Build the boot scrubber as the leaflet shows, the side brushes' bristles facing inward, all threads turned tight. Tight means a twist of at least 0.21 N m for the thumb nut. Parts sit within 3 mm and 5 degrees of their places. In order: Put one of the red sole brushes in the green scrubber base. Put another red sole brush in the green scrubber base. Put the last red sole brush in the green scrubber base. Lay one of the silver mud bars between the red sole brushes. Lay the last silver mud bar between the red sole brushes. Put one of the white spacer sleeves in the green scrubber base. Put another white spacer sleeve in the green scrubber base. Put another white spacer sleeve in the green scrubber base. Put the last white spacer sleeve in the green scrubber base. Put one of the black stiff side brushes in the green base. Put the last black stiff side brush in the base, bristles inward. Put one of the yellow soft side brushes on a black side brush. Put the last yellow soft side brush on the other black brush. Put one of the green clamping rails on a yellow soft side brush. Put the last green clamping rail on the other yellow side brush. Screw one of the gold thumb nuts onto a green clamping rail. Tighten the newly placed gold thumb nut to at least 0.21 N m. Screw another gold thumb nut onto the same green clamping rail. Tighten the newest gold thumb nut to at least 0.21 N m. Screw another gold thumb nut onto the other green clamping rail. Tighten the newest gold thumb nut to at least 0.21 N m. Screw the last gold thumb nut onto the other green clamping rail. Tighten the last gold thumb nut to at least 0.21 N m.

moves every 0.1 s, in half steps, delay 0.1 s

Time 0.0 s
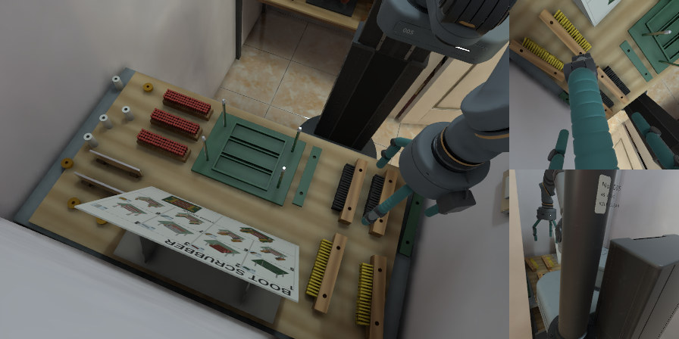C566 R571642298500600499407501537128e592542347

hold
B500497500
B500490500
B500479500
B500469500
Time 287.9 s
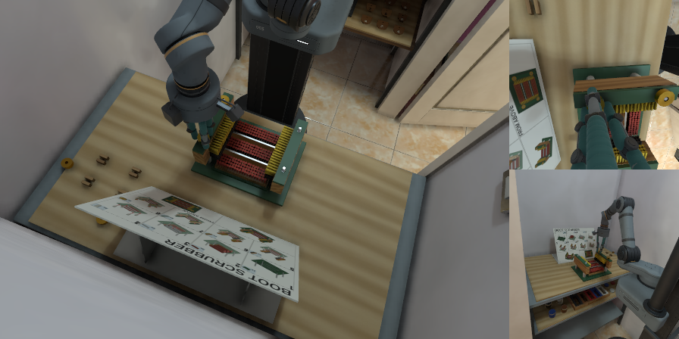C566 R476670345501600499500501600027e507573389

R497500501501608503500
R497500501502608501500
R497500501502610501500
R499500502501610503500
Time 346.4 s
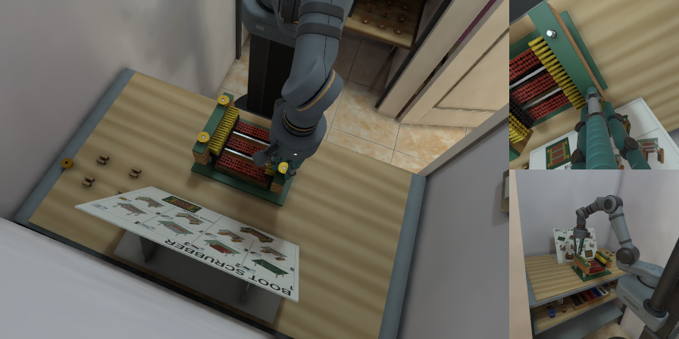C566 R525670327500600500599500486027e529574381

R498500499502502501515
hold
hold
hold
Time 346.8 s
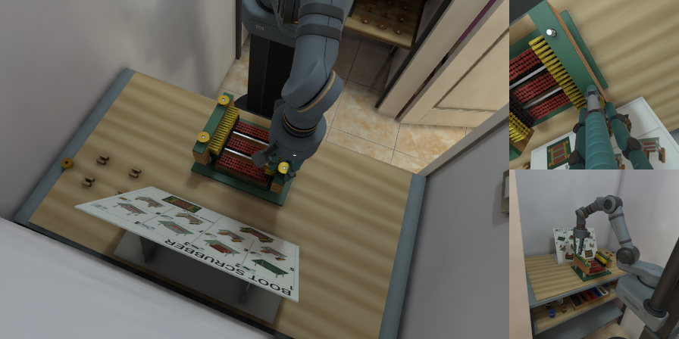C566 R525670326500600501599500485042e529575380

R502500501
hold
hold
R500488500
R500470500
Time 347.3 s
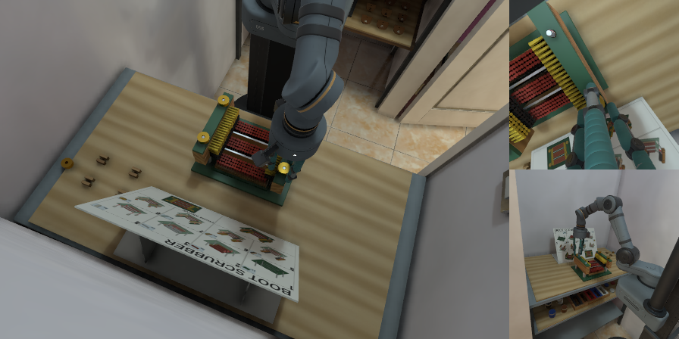C566 R525670327500600501599500485042e529574381

R493446500499498502500
R480430501499498502516
R452436505499494502500
R424456508500488504500
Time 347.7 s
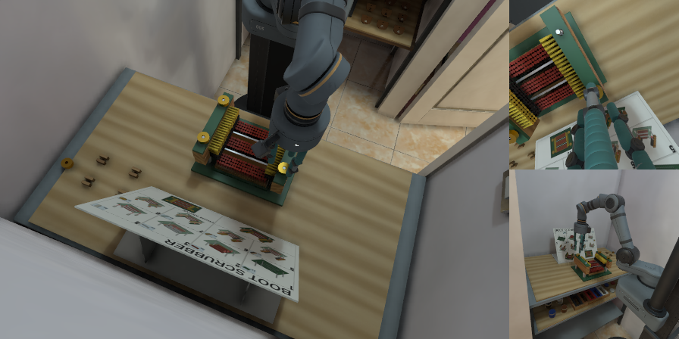C566 R522657327499600499599501487044e527571385

R404486510498486506500
R398510511500486507500
R398522511500486507500
R398524511499486509500
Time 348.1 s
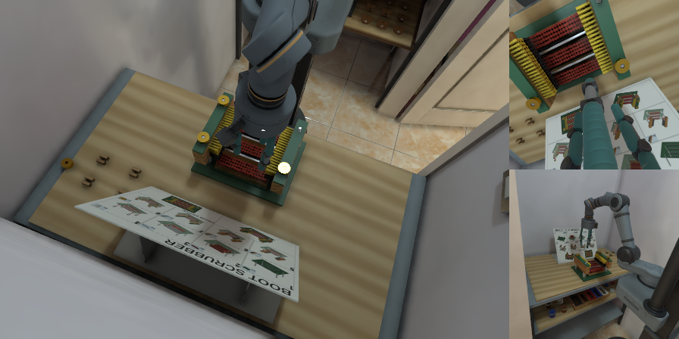C566 R498656329494600498600506499058e517571386

R398524511499486509500
R398522511499486509500
R398522511499484509500
R398524511497484508500
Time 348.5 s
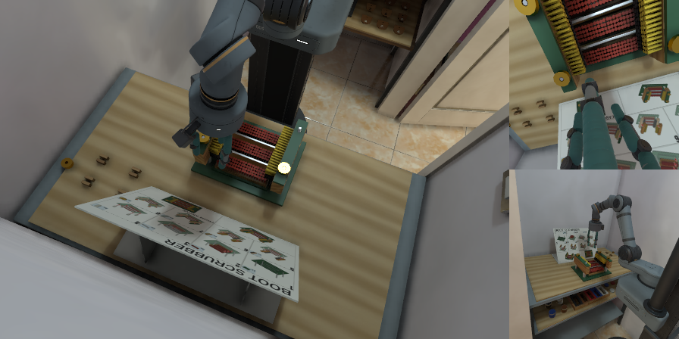C566 R478661331488599497599512509058e507572386

R398524511498486506500
R398522511499486509500
R398522511501486510500
R398522511499486509500
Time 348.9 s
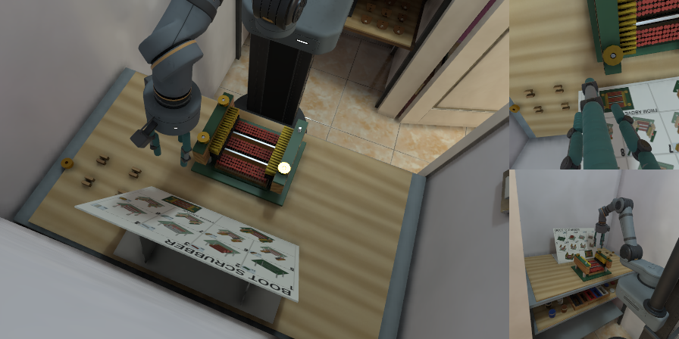C566 R452667334483598495596518521058e495576385

R396522510499486509500
R398522511499486509500
R399522509501486510500
R399522509501486510500
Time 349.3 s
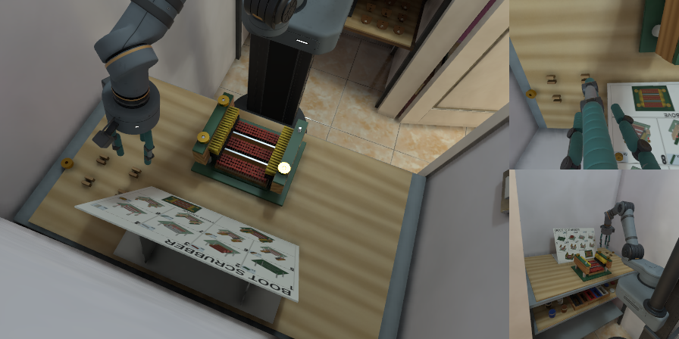C566 R430672336477597493592524532058e481581384

R399524509501486510500
R398524511501486510500
R396522510499486509500
R398524511499486509500
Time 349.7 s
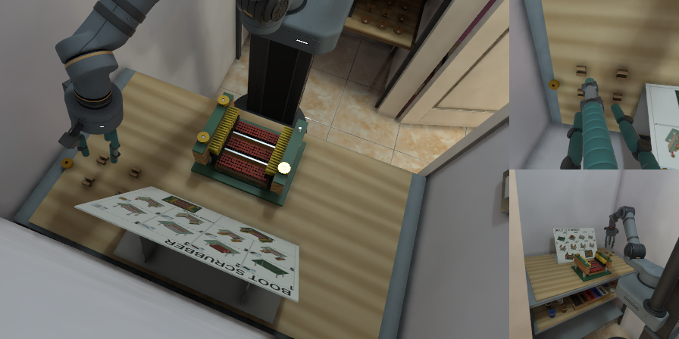C566 R407677338472596491586529542058e467589384

R400530507501486510500
R407538505502488508500
R423550501501490506500
R440558497500494504500
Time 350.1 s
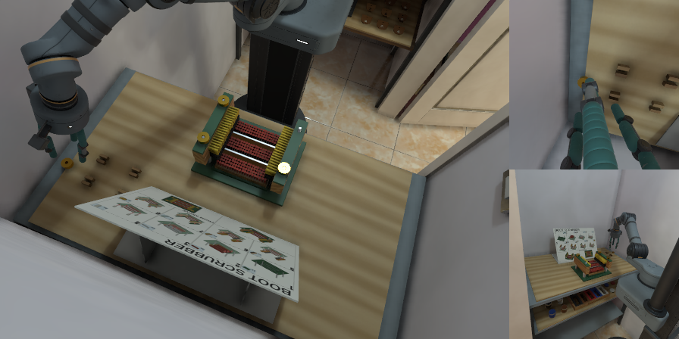C566 R388684340468594491581532549058e453602385

R463548495
R483532494
R494514494
R499504497499500502500
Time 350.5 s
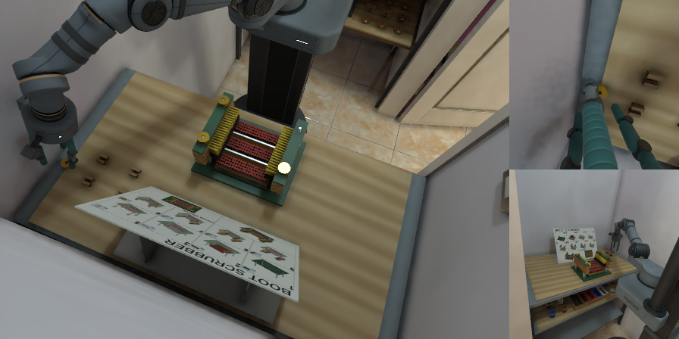C566 R381693339467594490580533551058e449610384

hold
hold
R493512496
R488522492
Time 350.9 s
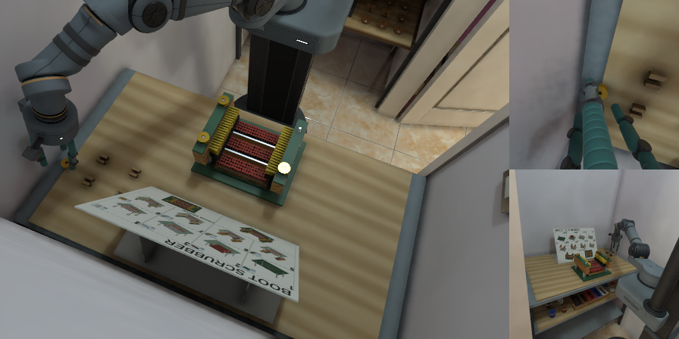C566 R381693339466594489579534551058e449611384

R487526491
R492524495
R500516500
R505506503
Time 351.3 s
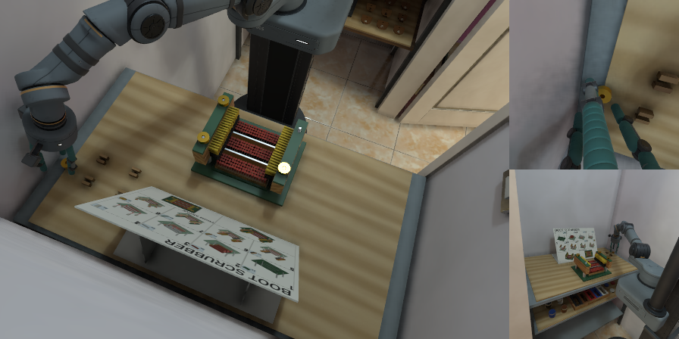C566 R379699338467594490579534551058e447616383

R505500503
hold
hold
hold
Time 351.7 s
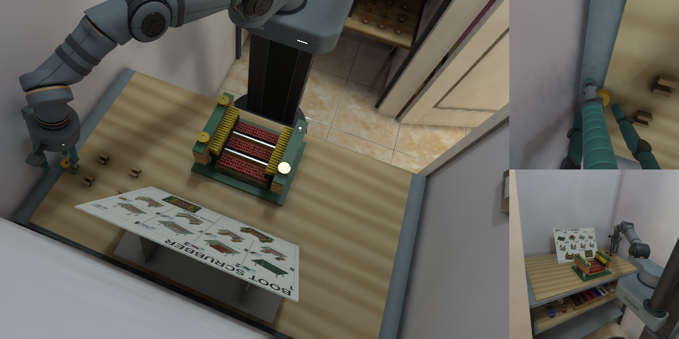C566 R380699338466594489579534551058e448615383

R500500500500500500471
R500498500
R500500500
hold
hold
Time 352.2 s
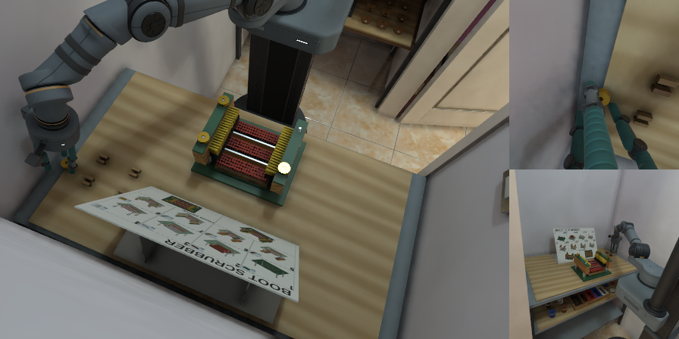C566 R380699338466594489579534551040e448615383

R500498500
R500500500
R500498500
R500488500500500500506
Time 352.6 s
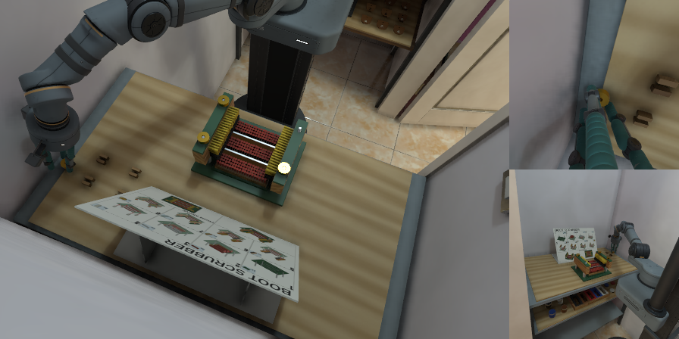C566 R380699338466594489579534551034e448615383

R504476500500498500500
R522466507504488498500
R542464513509478496500
R556470517512472496500
